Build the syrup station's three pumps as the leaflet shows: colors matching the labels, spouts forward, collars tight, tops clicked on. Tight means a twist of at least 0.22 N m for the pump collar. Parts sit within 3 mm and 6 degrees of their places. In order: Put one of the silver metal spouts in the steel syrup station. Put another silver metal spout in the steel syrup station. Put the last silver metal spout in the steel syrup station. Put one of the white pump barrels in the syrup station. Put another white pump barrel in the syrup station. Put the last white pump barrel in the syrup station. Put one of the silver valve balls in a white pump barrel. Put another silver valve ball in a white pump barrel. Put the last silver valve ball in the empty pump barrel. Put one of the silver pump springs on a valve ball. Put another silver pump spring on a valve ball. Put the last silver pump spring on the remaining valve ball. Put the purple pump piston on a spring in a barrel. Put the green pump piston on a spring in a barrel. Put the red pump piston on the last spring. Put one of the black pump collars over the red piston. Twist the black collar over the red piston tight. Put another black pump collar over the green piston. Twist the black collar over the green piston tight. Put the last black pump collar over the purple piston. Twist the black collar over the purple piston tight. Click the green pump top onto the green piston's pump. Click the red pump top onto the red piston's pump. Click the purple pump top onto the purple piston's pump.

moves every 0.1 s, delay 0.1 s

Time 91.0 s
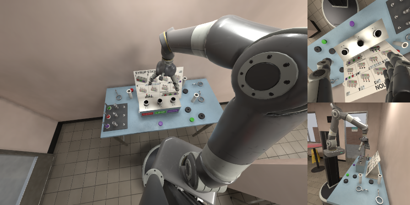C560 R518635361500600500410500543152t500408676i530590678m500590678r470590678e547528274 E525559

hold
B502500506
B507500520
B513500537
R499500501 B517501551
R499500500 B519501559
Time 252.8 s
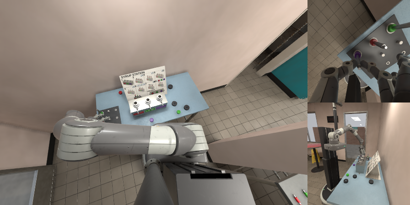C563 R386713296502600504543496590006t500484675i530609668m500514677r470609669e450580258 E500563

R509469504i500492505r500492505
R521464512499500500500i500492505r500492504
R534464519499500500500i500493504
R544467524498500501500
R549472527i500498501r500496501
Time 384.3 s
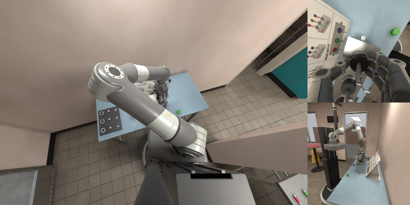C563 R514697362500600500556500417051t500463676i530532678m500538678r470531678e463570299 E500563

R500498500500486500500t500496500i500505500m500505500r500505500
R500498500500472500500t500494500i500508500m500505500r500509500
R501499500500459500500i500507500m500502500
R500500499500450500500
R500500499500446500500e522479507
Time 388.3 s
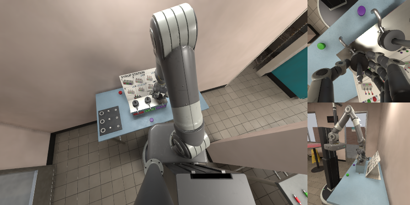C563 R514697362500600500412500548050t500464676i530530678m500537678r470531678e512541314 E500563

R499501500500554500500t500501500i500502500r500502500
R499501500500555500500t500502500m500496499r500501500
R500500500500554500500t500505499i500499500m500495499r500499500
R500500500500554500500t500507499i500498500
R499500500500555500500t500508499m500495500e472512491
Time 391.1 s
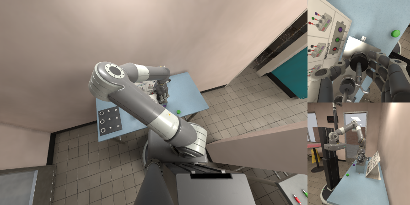C563 R514697362500600500563500423055t500461676i530534678m500540678r470534678e464569300 E500563

R500499500500450500500t500496500
R500499500500446500500i500503500r500503500e522479507
R500499500500445500500
R500500499500445500500
R500500499500445500500
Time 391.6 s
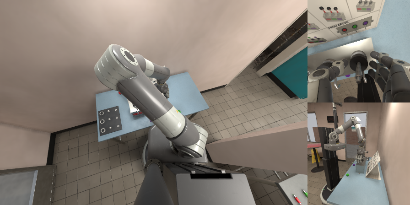C563 R514697362500600500600500506062t500457676i530541678m500542678r470542678e476557304 E500563

R500500499500446500500
R500499499500446500500
R501499500500446500500e524487507
R501500500500446500500
R500500500500445500500
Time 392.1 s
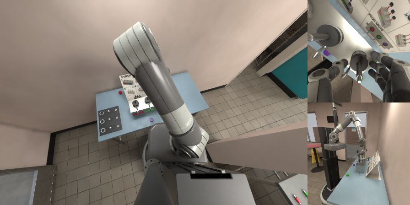C563 R514697362500600500543500590062t500456676i530542678m500542677r470542678e491548308 E500563

R501499500500446500500
R501500500500446500500
R501500500500446500500
R500500500500446499500e519495506
R500500500500446499500
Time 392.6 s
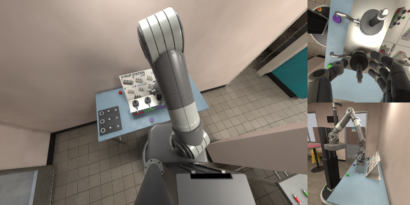C563 R514697362500600501442499581062t500456676i530542678m500542677r470542678e506542312 E500563

R500500500499445500500
R501499501499446500500e519497505
R501499501500446500500
R500500500500446500500
R500500500500446500500
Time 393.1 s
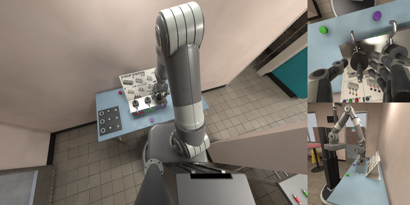C563 R514697362500600500401500488062t500456676i530542678m500542677r470542678e516540315 E500563

R500500501500447500500t500504500i500497500m500497500r500496500e517500505
R500501500500456500500t500505500i500496500m500496500
R499503500500467500500r500495500
R500502500500482500500t500505500i500496500m500496500r500496500
Rt500505500i500496500m500496500r500495500
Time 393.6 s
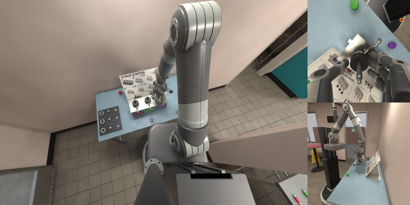C563 R514697362500600500448501414056t500460676i530539678m500539678r470539678e525540318 E500563

Rt500505500i500496500m500501500
R500500500t500505500i500496500r500496500
Rt500499500i500496500r500496500
Rt500499500i500496500r500496500
Ri500496500r500496500
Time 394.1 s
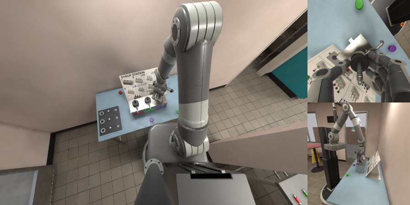C563 R514698362500600500452501412052t500464676i530533678m500539678r470533678e526541318 E500563

Ri500496500r500496500
Ri500496500r500496500
Ri500496501r500496501
Ri500496501r500496501
Ri500496500r500495500
Ri500495500r500494500
R500500500500504500500i500494500r500494500
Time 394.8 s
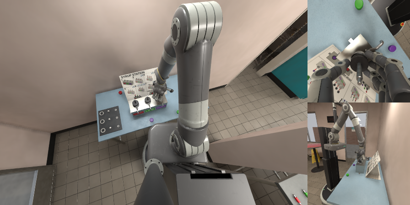C563 R514698362500600500452501412053t500463676i530526678m500539678r470525679e526541318 E500563

R500500500500516500500r500494500
R500500500500531500500i500495500r500500499
R500500500500544500500i500494500e484501496
R501500500500553500500
R500500500500555500500i500494500e480501495
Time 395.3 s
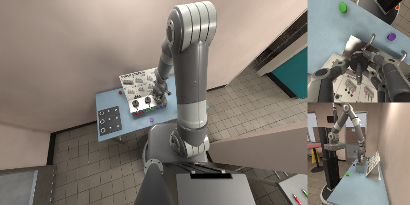C563 R514698362500600500419500442053t500463676i530520679m500539678r470522678e521541317 E500563

R500500500500555500500i500493499
R500500501501555500500t500505499i500497498m500498500r500498499e478503494
R501501501501556500500t500511497i500495497m500495499r500495498
R501500501500556500500t500517496i500493497m500492499r500492498
R501500501500555500500t500516496i500492497r500492498
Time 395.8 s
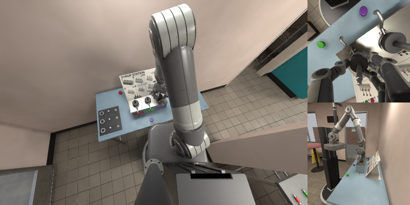C563 R514698362500600500410500544051t500464676i530516678m500538678r470522678e510542315 E500563

R501500501500555500500t500516496i500491497m500493499r500491498e474507493
R501500501500556500500
R501500501500556499500i500490497
R501500501500555499500i500491497
R502500501500555500500
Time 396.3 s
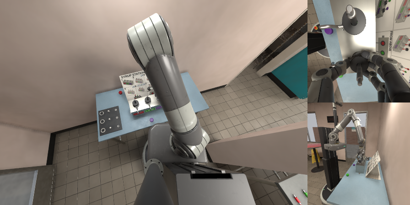C563 R513698361500600500497500600049t500465675i530516678m500537677r470521678e497546311 E500563

R502500501500555500500e473514492
R502500500500556499500
R502500500500556499500
R502500500500555500500
R502500499500555500500e472520491
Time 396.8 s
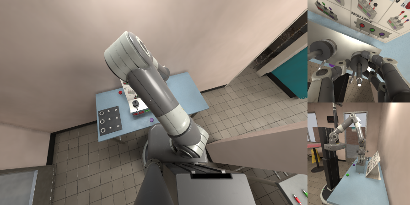C563 R513698362500600500587500549049t500465676i530515678m500537677r470521678e482553306 E500563

R502500499500555500500
R501500499500553500500
R501500499500546500500
R501500499500538500500
R500500499500534500500i500495498m500493499r500490497e484518494
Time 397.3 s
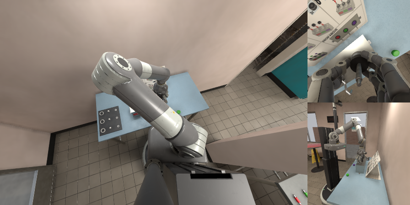C563 R513698362500600500588500453048t500465676i530513678m500537677r470522678e468565302 E500563

R500500498500532500500i500498499
R500499498500530500500i500501500r500487496
R499499497499529500500
R499500497499529500500i500506502m500491498r500486495
R499500497500526500500
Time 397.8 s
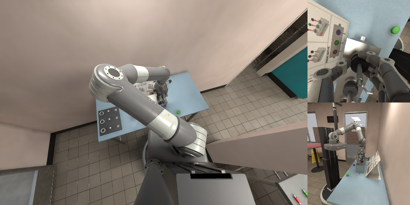C563 R514698363500600500547500412048t500467675i530506675m500538678r470525679e462573300 E500563

R498500497500515500500i500510504r500483494
hold
R497500497500502500500
hold
Ri500511504r500483494
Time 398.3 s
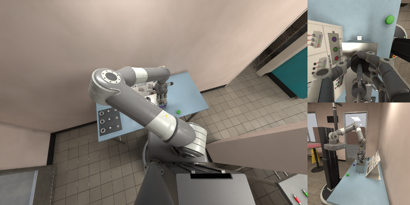C563 R514698363501600500526500403048t500467675i530505675m500538678r470526679e459576299 E500563

Rt500509498i500507503m500494499r500489497
R497499497t500502500i500502501m500498500r500497500
Rt500499500i500501500m500501500r500501500
R497499497t500498500i500503500m500502500r500502500
Rt500497499i500506500m500504499r500503499
Rt500495500i500511501m500505500r500506499
R497499497t500488500i500528502m500512500r500515499
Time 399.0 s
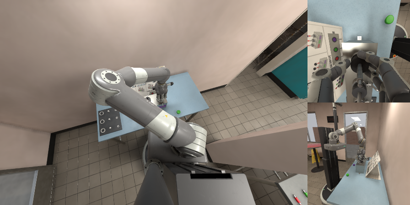C563 R514698363500600501524500403054t500464675i530505674m500541678r470529679e459576298 E500563

Rt500491501i500541503m500508501r500518499
Rt500495500i500541502m500503500r500511499
Ri500524501m500497500r500503500
Ri500505501m500494500r500498500
Ri500495501m500494500
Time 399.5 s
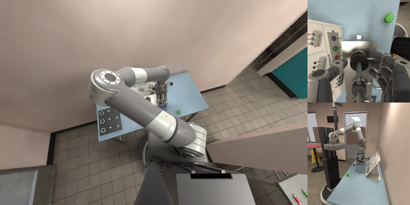C563 R513698362500600500524500403069t500455676i530548677m500547678r470544678e459576298 E500563

hold
hold
hold
R501493500
R500485500
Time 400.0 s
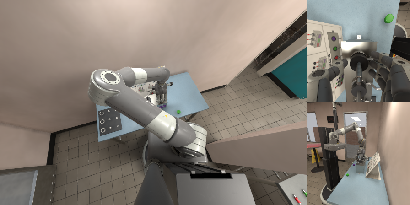C563 R514697362500600500524500403064t500455676i530543678m500542678r470543678e459576298 E500563

R500474500
R500465500
R500464500
R500468499
R501477500
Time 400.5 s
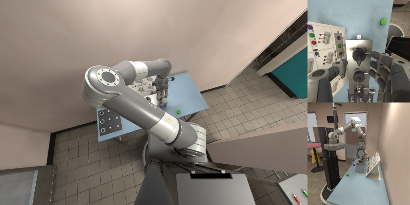C563 R514681362500600501524501403064t500455676i530542678m500542678r470542678e462566292 E500563

R500487500
R500494501
hold
hold
hold
Rt500498501i500504501m500502501r500504501
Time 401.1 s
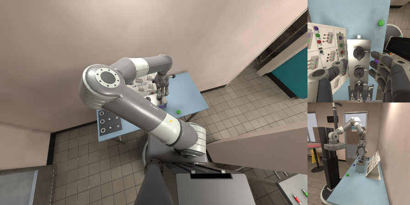C563 R514676362500600500524500403064t500455676i530542678m500542678r470542678e464562289 E500563

Rt500486504i500519502m500514503r500519502
Rt500469504i500555496m500527503r500555496
Rt500457500i500561490m500540500r500561490
Rt500464497i500560478m500536497r500560478
Rt500476495i500529485r500529485
Rt500490497i500516489r500516489
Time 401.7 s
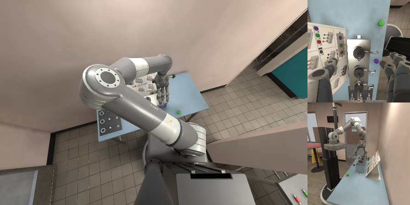C563 R514676362500600500524500403140t500418679i530605671m500581681r470605671e464562289 E500563

Rt500495498i500509493r500509493
Ri500507494r500507494
R501498499t500507500m500492500
R503494498500499500500t500512500m500488500
R508494496500498500500t500512500
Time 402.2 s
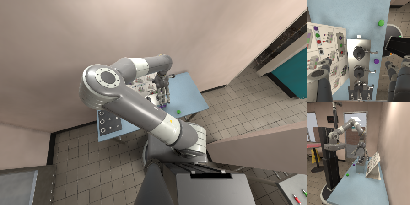C563 R514675362500600500524500403152t500409676i530622659m500589679r470622659e464562288 E500563

R515499493500496500500t500510499m500490499
R523508489500494500500t500507499m500490499
R530518486499492500500t500507500m500489500
R534526485499489500500t500506500m500488500e512500525
R534530484499487500500t500507500m500488500
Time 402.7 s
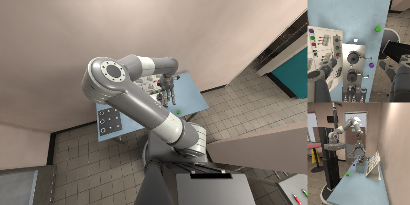C563 R524678357500600500534500406122t500424676i530620661m500570678r470620661e469558293 E500563

R533531484500486499500t500507500m500488500
R533532484500485499500t500508500m500488500
R533533484499485499500t500508500m500488500
R532534485500485499500t500509500m500488500
R531535485500485499500t500509500m500488500e521516540
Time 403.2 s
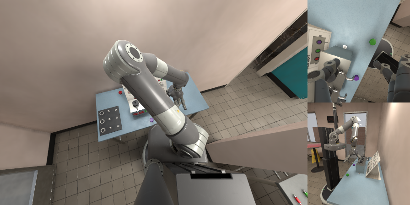C563 R542696348501600498559498419095t500434676i530620661m500552678r470620661e479560312 E500563

R530536485500486499500t500510500m500488500e521523541
R526536487500487499500t500510500m500495500e521526537
R523534489500489499500t500510500m500495500e518528532
R518529491500492500500t500510500m500497500e513528526
R512525494500495500500t500511500e509525520
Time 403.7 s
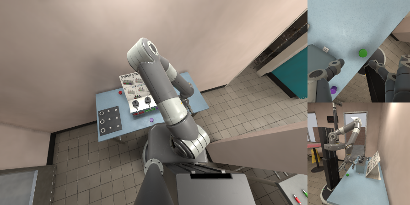C563 R558716341502600498578497437069t500447676i530620661m500539678r470620661e491573333 E500563

R507519497500496499500t500512500
R503513498t500502499i500504496m500495499r500505496
R500507499t500506498i500502498m500488497r500502498
R500502500t500502500i500505496m500498500r500505496
Rt500508499i500503497m500494499r500502498
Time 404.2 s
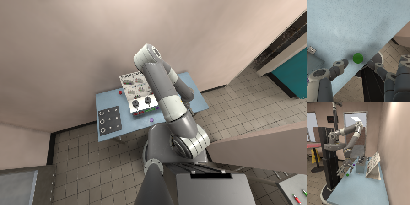C563 R561726339503600498581497442052t500457676i530619662m500533677r470621661e494583340 E500563

Rt500502501i500505496m500507502r500505496
Ri500505496r500505496
R500502500
R500506500m500503500r500502498
R500511500
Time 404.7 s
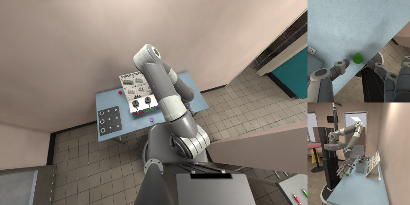C563 R561726339503600498581496442051t500461676i530623658m500535678r470624658e494583340 E500563

R500515501
R500514500
R500510500r500503497
R500507500t500506500m500495500r500502498
R500504500
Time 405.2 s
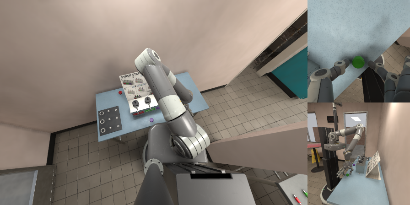C563 R561733339503600498581496442052t500461676i530625657m500537678r470623659e494590343 E500563

Rm500495500
Rt500506500m500495500
Rt500506500m500495500
Rm500495500
Rt500506500m500495500
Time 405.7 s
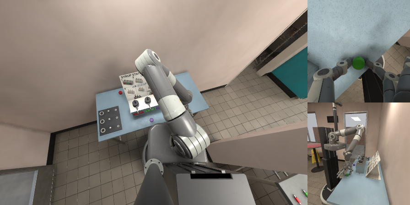C563 R561734339503600498581497442038t500469676i530625657m500529678r470622660e494591343 E500563

Rt500501500m500499500
Rt500508497i500497503m500488496r500501499
Rt500515495i500493506m500478492r500497502
Rt500519492i500493506m500471488r500493505
Rt500518493i500492506r500492506
Rt500519493i500492506m500471489r500495504
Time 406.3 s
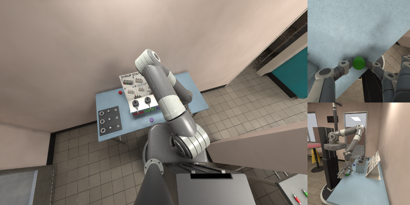C563 R561734339503600498581497442031t500473675i530619662m500527677r470613666e494591343 E500563

Ri500492506r500498501
Ri500492505
R500496500i500492505r500499500
R500490500500499500500i500492505r500495503
R498478500500497500500i500492505r500493504
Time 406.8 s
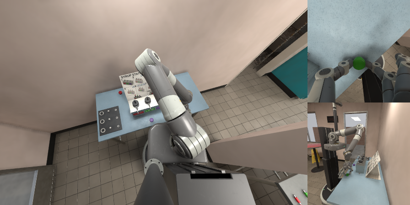C563 R561733339503600498581496442030t500473675i530607670m500527677r470608670e494590343 E500563

R494465501500495500500
R487456502500492500500
R477452504500489500500t500518494i500498501r500496502e486450460
R469452506500487500500e481452451
R463455507499485500500e481458446
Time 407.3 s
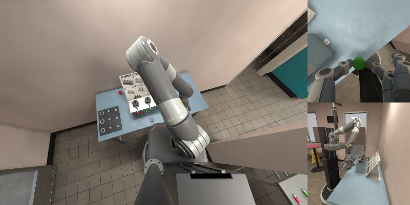C563 R553711341503600500589497455030t500473675i530600675m500527677r470601674e490569330 E500563

R459460507499484500500i500499500r500497501e483464444
R457463508499483500500e485471445
R455466509499482500500e487477447
R453468510499482500500i500497501r500497501e490482451
R452470510500483501500e493486455
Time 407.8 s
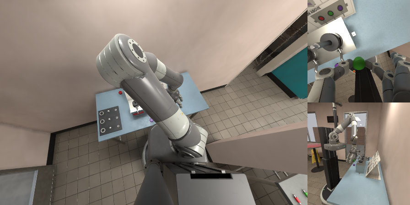C563 R530689345504600500599496485030t500473675i530598675m500526677r470597675e481550299 E500563

R451471510500483501500
R450472509499483500500
R448472510499484500500
R450476510500486500500
R454482509500489500500
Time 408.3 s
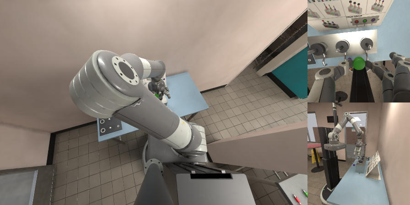C563 R503673350504600501599496516030t500473675i530596676m500526677r470595676e478544277 E500563

R461491507499492501500
R471503506499494501500
R483510504
R493511502500499501500
R498508500
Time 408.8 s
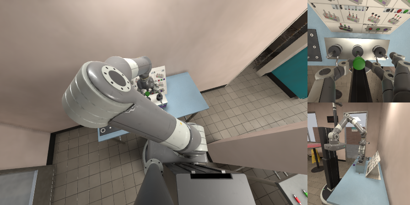C563 R487673353504600500596496528030t500473675i530596676m500526677r470595676e475546273 E500563

hold
hold
hold
R500501500
R501503501
R501505501500500501500
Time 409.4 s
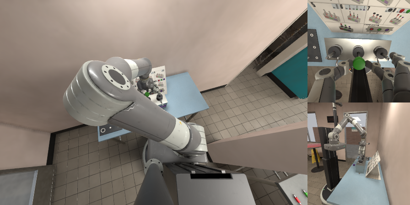C563 R487674354503600501596497528030t500473675i530596676m500526677r470595676e474547274 E500563

R500506500
R500505500
R500505500
R500505500
R501506500
